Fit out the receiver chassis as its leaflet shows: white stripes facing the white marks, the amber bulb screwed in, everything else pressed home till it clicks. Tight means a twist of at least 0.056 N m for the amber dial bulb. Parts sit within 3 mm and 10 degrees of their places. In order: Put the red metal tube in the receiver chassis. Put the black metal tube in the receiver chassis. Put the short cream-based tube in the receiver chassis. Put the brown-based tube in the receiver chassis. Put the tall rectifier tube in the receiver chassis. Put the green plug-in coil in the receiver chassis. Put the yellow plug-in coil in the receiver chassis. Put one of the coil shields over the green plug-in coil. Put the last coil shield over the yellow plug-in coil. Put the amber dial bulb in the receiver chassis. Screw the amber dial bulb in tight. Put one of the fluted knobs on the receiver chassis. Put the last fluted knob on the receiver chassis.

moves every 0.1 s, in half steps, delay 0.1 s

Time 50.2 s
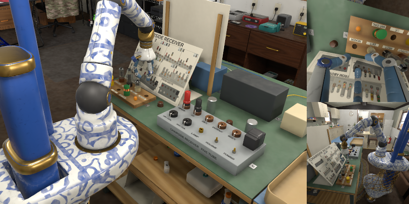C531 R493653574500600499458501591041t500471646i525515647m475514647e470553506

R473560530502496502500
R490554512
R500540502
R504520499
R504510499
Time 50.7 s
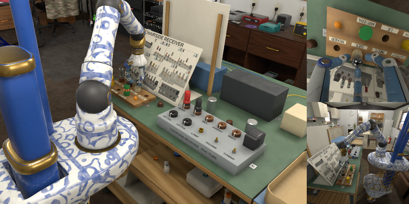C531 R485664581500600499455501589041t500471646i525515647m475514647e468560514

R504504499
hold
hold
hold
R503502495t500504500i495497500m505497500
R503502493
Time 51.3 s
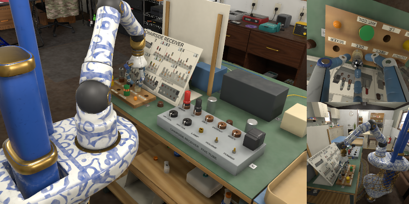C531 R485666581500600500455500589041t500471646i525515647m475514647e468561514

Rt500504501i495497500
Rt500504501i495497500m505497500
Rt500505500i495497500m505497500
Rt500506500i495497500m505497500
Rt500506500i499499500m501500500
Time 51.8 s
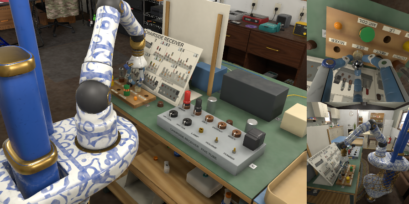C531 R485666580500600500455500589025t500479647i518510647m482510647e468560513

Rt500504498i495497497m505497497
Rt500509495i487492493m513492493
R502502500t500514492i479488488m520488488
R502490500t500516492i478488487m521488487
R504476499
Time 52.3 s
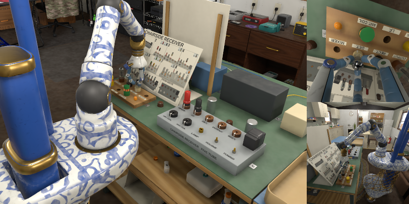C531 R485665580500600500455500589022t500481646i516509647m483509646e468560513

R504454499m521489488
R504436501t500515493
R504416501
R506406499e477476476
R516404487
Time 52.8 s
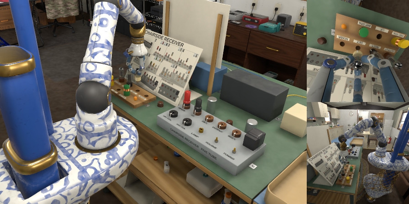C531 R485648581500600500455500589021t500481646i516509646m484509646e468555508

R527414474498502500500
R550442455498506500500
R569472439500508500500
R575492430498510500500
R579500427498510500500
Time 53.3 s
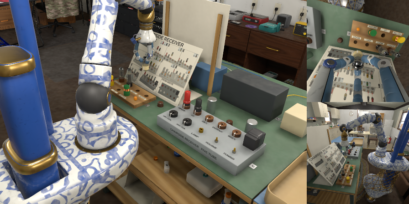C531 R497630569500600500459500591021t500481646i516509646m484509646e469546497

R577502429498510500500
R577502427498510500500
R577504429500510500500
R577504429500508500500
R577502427498508500500
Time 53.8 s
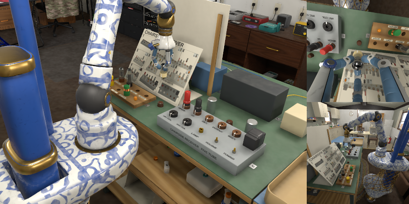C531 R516631551500600500467500595021t500481646i516509646m484509646e475542488

R577502429498510500500
R577502429498510500500e503494485
R577502427498510500500
R577504429500510500500
R579504429500510500500
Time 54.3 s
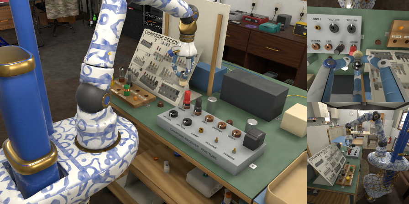C531 R539630529500600500477500597021t500481646i516509646m484509646e481541483

R577502429498510498500i479489487m521490488
R577504429498510498500
R575512430500508500500
R572526434500508500500
R552554455500506498500
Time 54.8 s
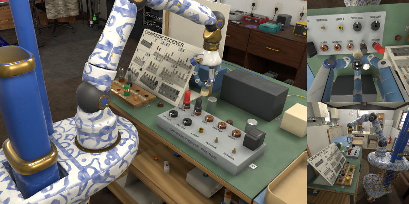C531 R559632510499600500485500599021t500481646i516509646m484509646e491544481

R530578476500504498500
R513572491
R506550499
R502528502
hold
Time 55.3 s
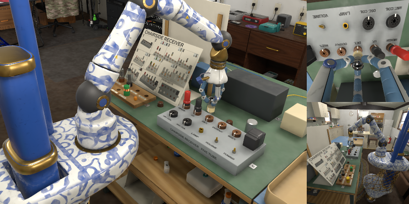C531 R565647505500600500488500599021t500481646i516509646m484509646e499549483

R504506499
R504504499
hold
hold
hold
R504510501i478490488m522491489e479492506
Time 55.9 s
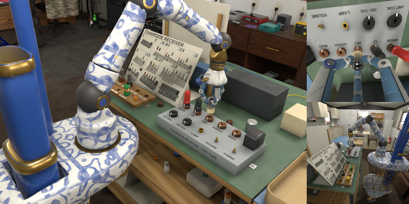C531 R565648505500600500488500599021t500481646i516509646m484509646e499549483

R504516501500498502500
R504518501
R506516499
R504516499
R504516501
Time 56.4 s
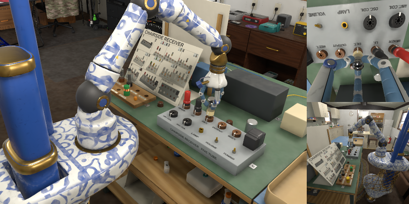C531 R565651505500600500487500599021t500482646i516510647m484510647e500551485

R504514501
R504514501
Rt500514493m522490487
R504504499
hold
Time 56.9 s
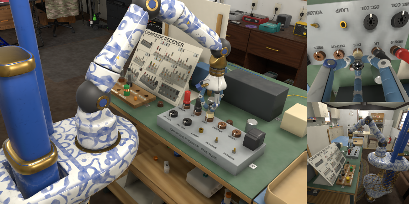C531 R565654505500600500487500599021t500482646i516510647m484510647e501552485

hold
hold
hold
R504504501
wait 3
R504510501
R504516501
R504520499
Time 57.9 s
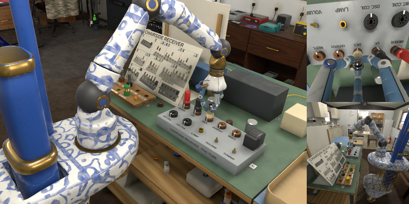C531 R565654505500600500487500599021t500482646i516510646m484510646e502552486

R504526499
R504526501m522491489
Ri480488488m520488489
R504518501
R504510501
R504502501
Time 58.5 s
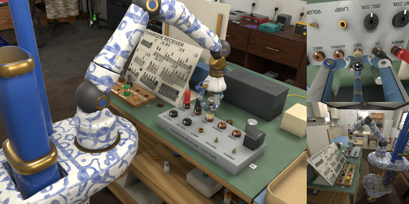C531 R565655505500600500487500599021t500482646i516509646m484509646e502552486

R504496501
R504496499
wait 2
R504500501t500508497i489494495m511494495
R504502501t500499500i499500500m501500500
Ri501500500m499500500
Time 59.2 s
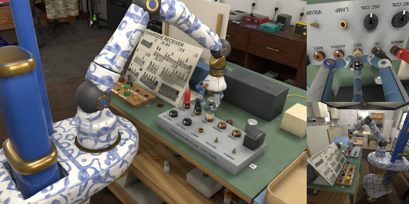C531 R565654505500600500487500599022t500480646i517509647m483509646e502552485

R504496499t500499500i501501500m499501500
R504478499t500499499i501501499m498501499
R501462504t500498499i502501499m498501499
R482458524500502500500t500493500i506504500m494504500
R460464545
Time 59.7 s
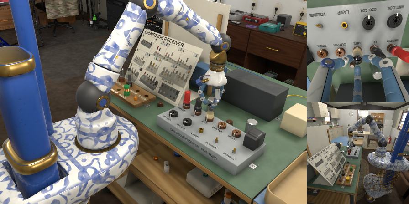C531 R564648506500600500487500599028t500477646i519511646m481510646e500550484

R443482561
R437500570500502502500
R433506573500504502500m499501500e442484518
R431506573
R431506573500502500500
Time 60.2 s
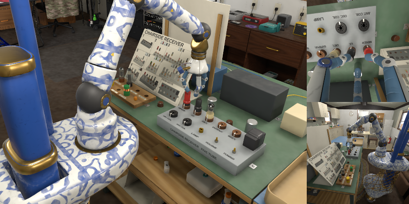C531 R549644521500600500489500599040t500472646i524514647m476514647e488545486

R433506571500502500500
R433506573500504502500
R433506573
R433508573500502500500
R431506573500502500500
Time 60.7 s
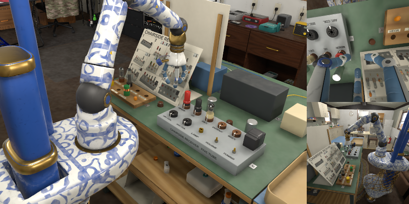C531 R528645541500600500492500600041t500472646i524514647m475514647e479545491

R433506571500502502500
R431506573500502502500
R431506573500502500500e456514533
R433506571500502500500e456518535
R433506573502504502500e461520537
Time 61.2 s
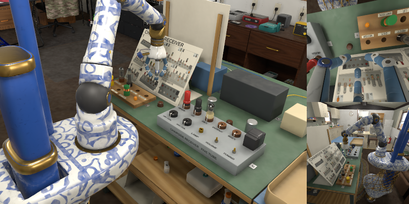C531 R506646563500600499495501600041t500472646i524514647m475514647e472548499

R433506573
R431506573502502500500
R431506573500502500500
R431506573500504500500
R433508573
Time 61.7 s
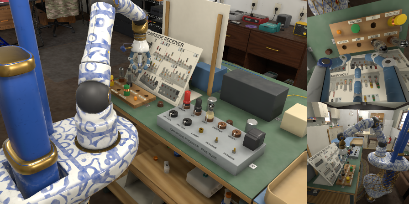C531 R486647583500600499498501600041t500472646i524514647m475514647e464555509

R433508571502502502500
R433508571502502502500
R435516570502502500500
R439530563502502500500
R463550540
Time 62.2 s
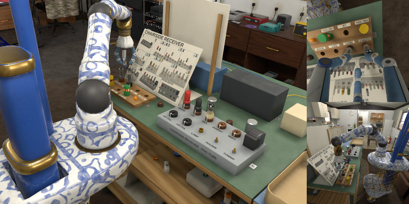C531 R466649603501600499500501600041t500472646i524514647m475514647e458570521

R487562517
R499554504
R502538500
R504520499
R504508499
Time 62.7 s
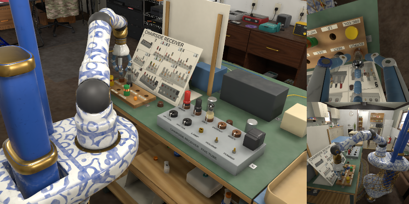C531 R462661607500600500500500600041t500472646i525514647m475514647e456579527

hold
hold
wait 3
R504502497
R503502495
hold
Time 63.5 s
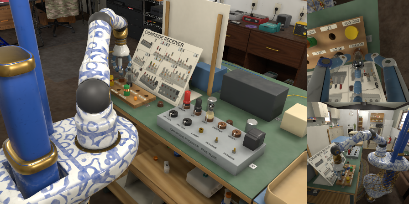C531 R462662607500600500500500600041t500472646i525514647m475514647e456579527

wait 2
R502500498t500504500i495497500m504498500
R500498498
Rt500504500i495497500m504497500
R502504498t500504500i495497500m504497500
R504506497t500504500i495497500m504497500
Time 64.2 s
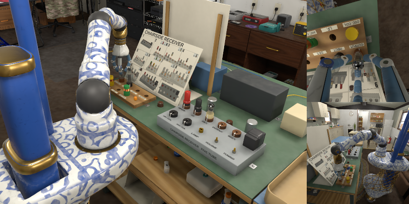C531 R461661606500600500500500600032t500476646i520512647m479512647e456578527

Rt500504500i495497500m505498500
Rt500504500i499500499m501500499
Rt500504500m500501499
Rt500502499i493497497m506497498
R504500499t500507496i485491493m514492494
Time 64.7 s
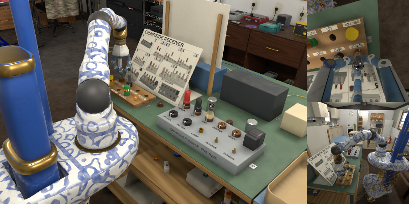C531 R461661606500600500500500600025t500481647i518510647m481511647e456578527

R504490499t500513493i479487488m521488489
R504474499t500515493i478488488m522489488
R502452498
R502432498t500510496i485492493m516493493
R504412499i485492492
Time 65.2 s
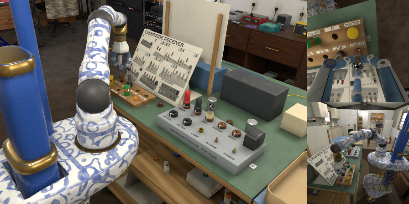C531 R461655606500600500500500600021t500482646i515508646m482509646e456576526

R507402496t500511495i483491491m518492491
R517404484t500513494i481490489m520491489e493488493
R532416467498498500500t500515493i479489488m522490488e494474483
R552446446498494500500e499452465
R570478431498492500500
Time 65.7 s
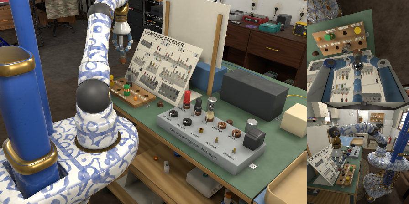C531 R464632604500600500500500600021t500482646i516508647m482509646e458568521

R576492423500492500500
R576498423500492500500
R578502423498492500500
R578504423498492500500
R578502423498492500500
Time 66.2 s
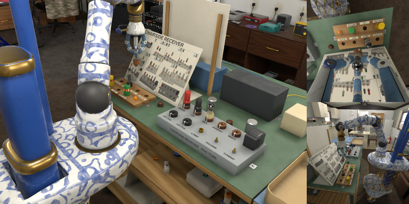C531 R484626583500600501492499600021t500482646i516509647m482509646e463551505

R578502423498492500500
R577502425498492500500
R577502425498492498500
R577502425498492498500
R577502425498492500500
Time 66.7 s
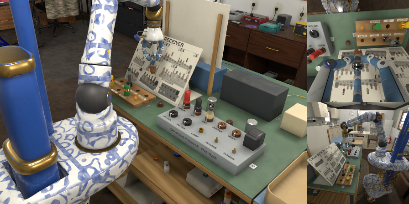C531 R505626562500600500484500599021t500482646i516509647m482509646e470544492

R577502425498492500500e505488473
R578504423498492500500e503488475
R578502423500492500500
R579502425500492500500
R577502425498492500500
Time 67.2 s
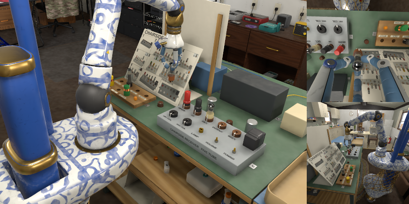C531 R526626541500600501476500597021t500482646i516509647m482509646e475540484

R577504425498492498500
R579504425498492498500
R579502425500492500500
R579502425500492500500m523491488
R579502425498492500500
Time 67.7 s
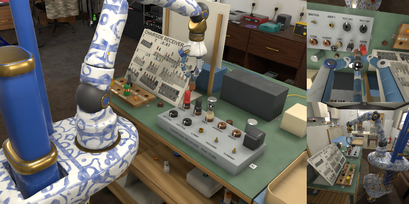C531 R547626520501600500468500595021t500482646i516509647m482509646e484541480

R579502427500492498500
R577506427500492498500e517506492
R575512426500492500500
R574524430500494500500
R555552450500496498500
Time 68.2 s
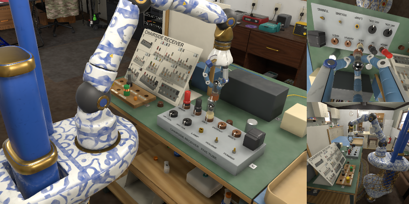C531 R566627502501600500461500592021t500482646i516509647m483510646e496546479

R531576473
R514572489498498498500
R505554497
R504530501
R502514502
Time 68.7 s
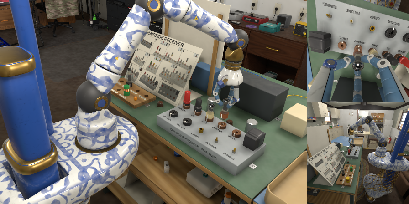C531 R576642492501600500458501591021t500482646i516509647m483510646e505551480

Rt500509495i484493492m516493492
hold
hold
Rm517494492
hold
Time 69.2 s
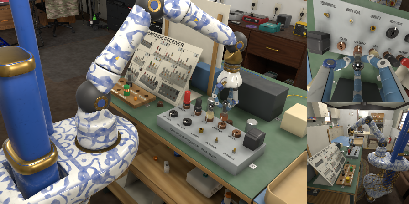C531 R576644492501600499458501591022t500482645i516509647m483510647e505551480

hold
hold
R506504501
R507504503
hold
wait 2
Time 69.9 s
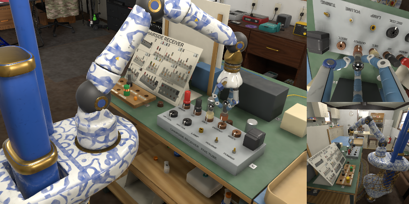C531 R576644493501600499458501591022t500482645i516509647m483510647e505552480

R506508499505498503500
R506514499509496504500
R506516499
R504516499502498502500
R504516501
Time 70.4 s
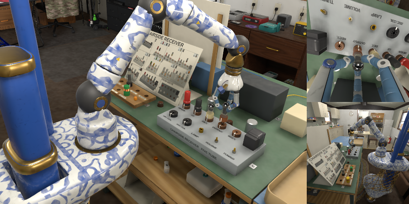C531 R576646492499600503457497590022t500482645i516509647m483510647e507552479

R504516499
R504516499
R504514501
Rt500509496i483494492
R504504499
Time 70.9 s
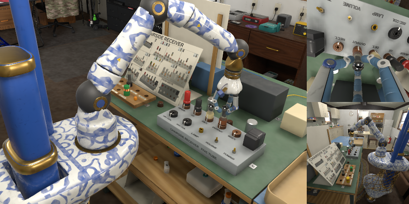C531 R576650493499600504456496590022t500482645i516509647m483510647e508553479

hold
hold
R504510501
R504516501
R506520501
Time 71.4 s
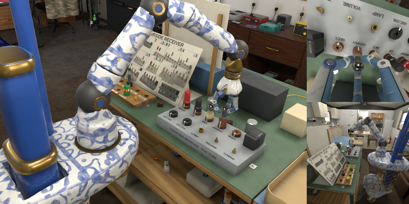C531 R576650492499600504456496590021t500482645i516509647m483510647e508553479

R506526501t500510495i481492490m519492490
R504526501t500511495i479491489m521491489
R504524501t500513494i478487487m521488488
R504518501
R504510501
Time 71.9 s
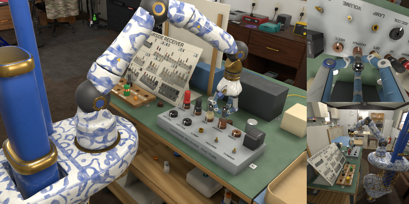C531 R576651492500600504456496590021t500482645i516509646m483509646e508554479

R506502501
R506494501
hold
R504496501
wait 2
R506500501t500508497i488494495m511495495
Rt500501500i499500500m501500500
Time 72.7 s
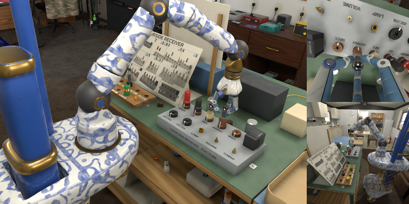C531 R576650492499600504456496590021t500481646i516508647m483509646e508553479

Rt500499500i501500500m499500500
R504496501t500499499i501501499m499501499
R504478501t500498499i501501499m498501499
R499460504t500498500i501501499m497501500e460472502
R479458525500496500500t500494500i506504499m495503500
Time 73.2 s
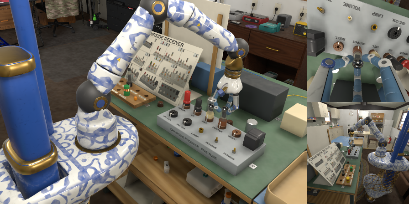C531 R576647493499600504456496590026t500479646i519509647m481510646e507553479

R457468550498490500500t500495501i505504500
R442486565498488500500m497503500
R433502573498488500500
R430508576498486500500t500499500
R430508576500486502500
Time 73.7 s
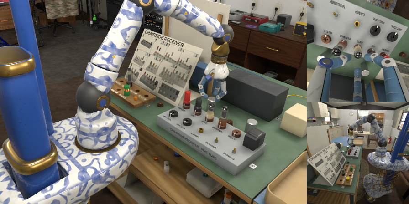C531 R563640506500600503449498586038t500473646i524513647m476513646e496546481

R430508576500486502500
R430510576500486500500
R430510577500486500500
R430510576498486502500e453492518
R432508575498486502500
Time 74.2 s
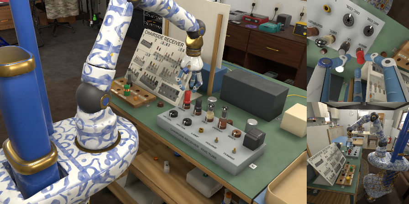C531 R541642527500600502438498578039t500473646i524513647m476513646e485543484

R430508576500486500500
R430508576500486500500
R430508576500486502500
R430510576500486502500
R431510573500486500500
